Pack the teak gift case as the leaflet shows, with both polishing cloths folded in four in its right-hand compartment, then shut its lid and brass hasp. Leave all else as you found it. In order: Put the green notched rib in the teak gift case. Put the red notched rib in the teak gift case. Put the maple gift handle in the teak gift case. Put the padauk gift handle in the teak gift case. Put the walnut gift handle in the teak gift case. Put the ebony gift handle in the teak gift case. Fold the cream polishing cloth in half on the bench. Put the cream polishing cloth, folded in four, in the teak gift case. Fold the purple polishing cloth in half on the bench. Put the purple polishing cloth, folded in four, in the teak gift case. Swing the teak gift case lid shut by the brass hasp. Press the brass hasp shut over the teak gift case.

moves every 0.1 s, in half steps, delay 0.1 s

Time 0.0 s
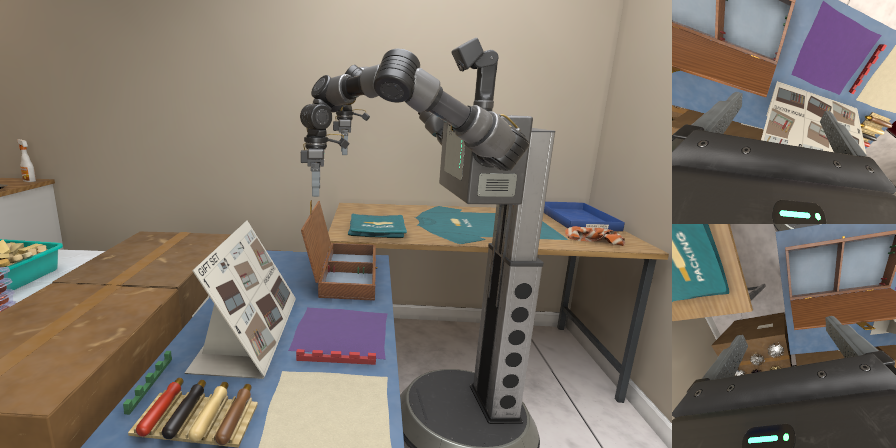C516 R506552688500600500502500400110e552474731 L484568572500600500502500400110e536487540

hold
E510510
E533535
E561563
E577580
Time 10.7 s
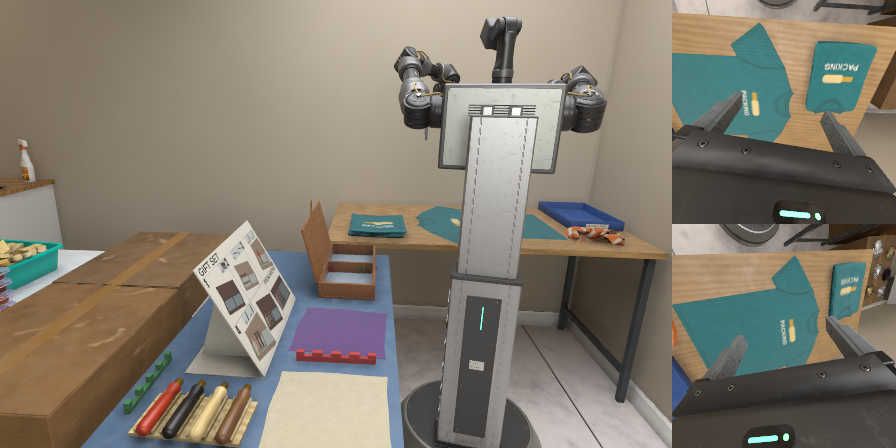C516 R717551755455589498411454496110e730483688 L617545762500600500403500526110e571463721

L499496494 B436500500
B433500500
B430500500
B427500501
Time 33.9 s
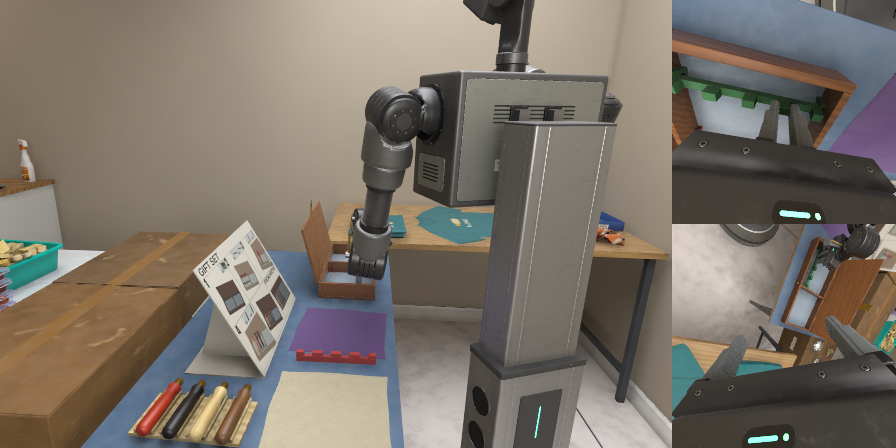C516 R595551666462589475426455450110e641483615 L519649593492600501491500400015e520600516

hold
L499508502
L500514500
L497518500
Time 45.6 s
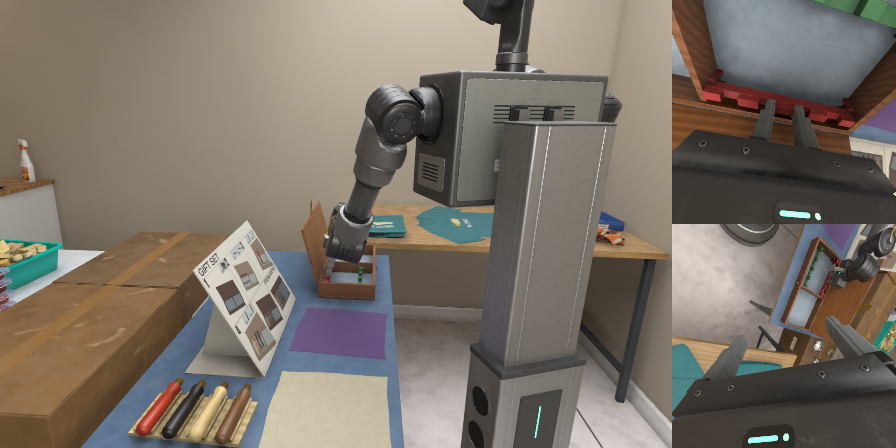C516 R595551666462589475426455450110e641483615 L493647606474596502491500400025e506593528

L497506500501500496500
hold
hold
L500506500
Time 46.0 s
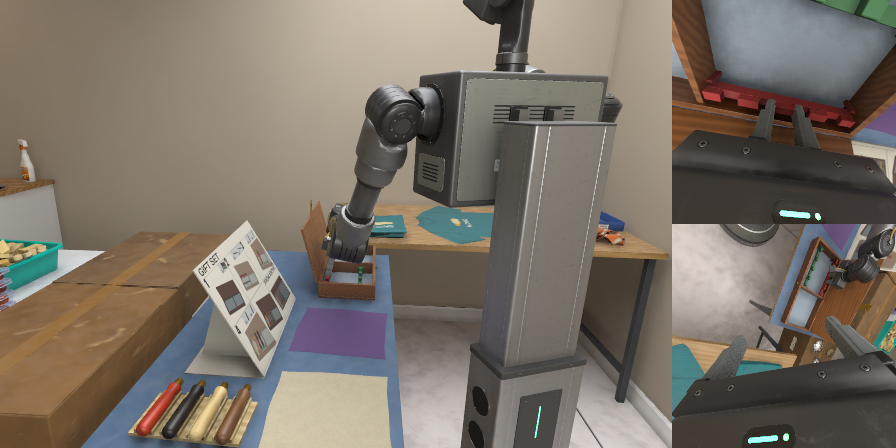C516 R595551666462589475426455450110e641483615 L492648606476597502491500400025e507593528

L500512500
L500516500
L500516500500500500510
L500510500500500500509
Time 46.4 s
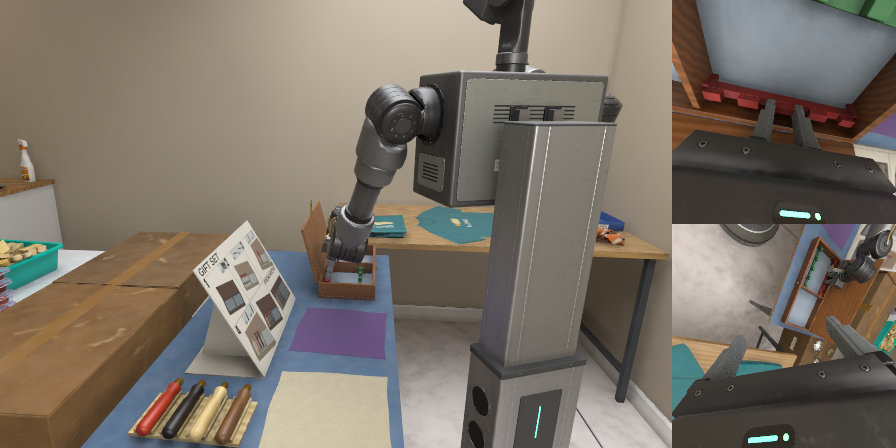C516 R595551666462589475426455450110e641483615 L493651606476597502491500400025e507593528

hold
hold
L500496500
L503482500
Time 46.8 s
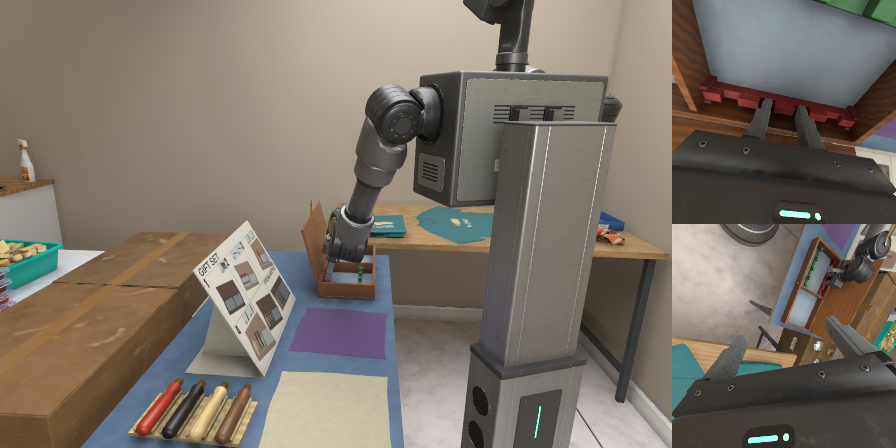C516 R595551666462589475426455450110e641483615 L493652606476597502491500400034e507593528

L507462498
L512440494500502500500
L515422483502504501503
L514418461502510504500e518518466
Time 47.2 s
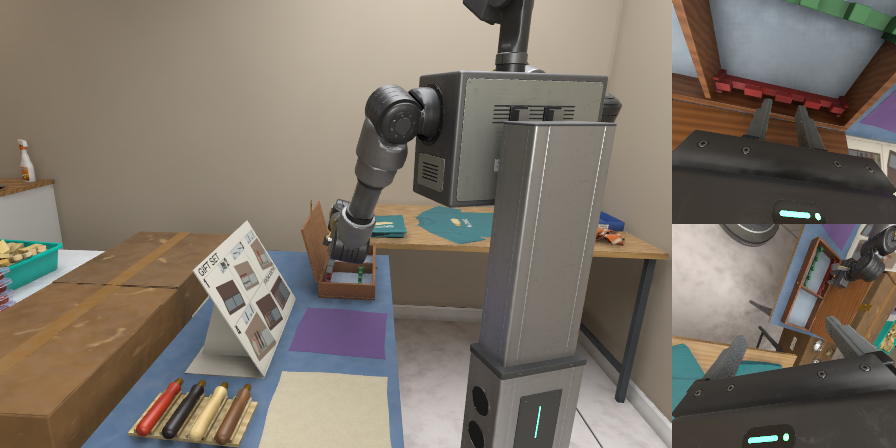C516 R595551666462589475426454450110e641483615 L494642606476597503490501400034e508594527

L510422435504518505500
L502436412502522507500
L495454398500524507503
L490478391497526508503
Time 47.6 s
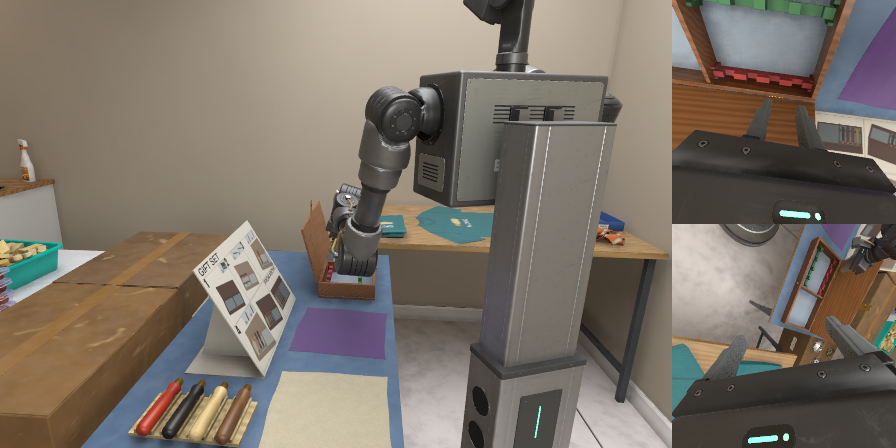C516 R595551666462589475426454450110e641483615 L496627591473596509477503403034e512599516

L485498388494528508500
L481514387492526507500
L479522386489522505500e519506393
L478524385488518503500e524500396
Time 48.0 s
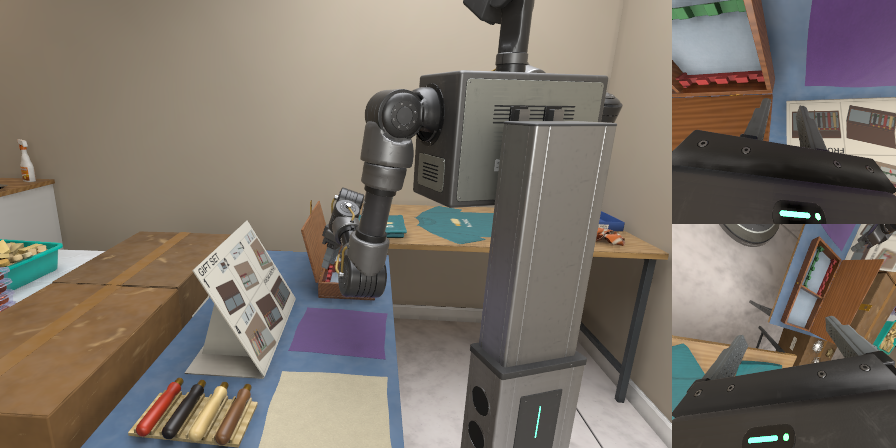C516 R595551666462589475426454450110e641483615 L492627567471595511459498409037e515603494

L478522388486516502500
L481520387484514501500
L479518386483514500500
L479516383483512500500
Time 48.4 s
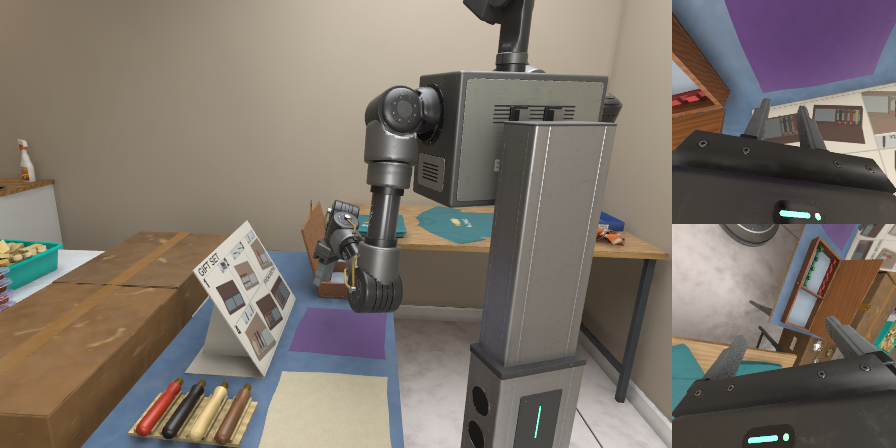C516 R595551666462589475426454450110e641483615 L488631543471596505449489415037e521602472

L479516383482510497500
L478514387482510497500
L475514388482510497500
L474514387481512496500
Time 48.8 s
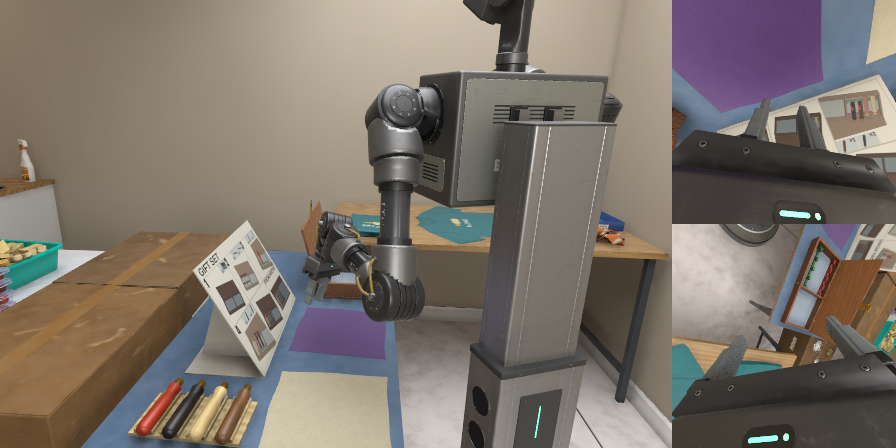C516 R595551666462589475426454450110e641483615 L483635519473596495441480422037e528597454

L469514386481514496500
L467512389484514495500
L465512388485514494500e555486486
L462512393485514494500e550496506
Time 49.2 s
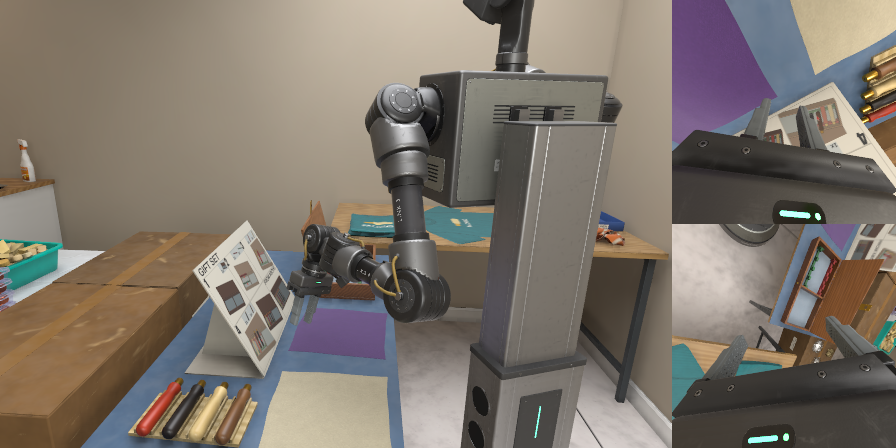C516 R595551666462589475426455450110e641483615 L477637495476596486433473431037e538592444

L457512392483516493500
L452508393486520492500
L448506395489522492500
L445500403491526491500
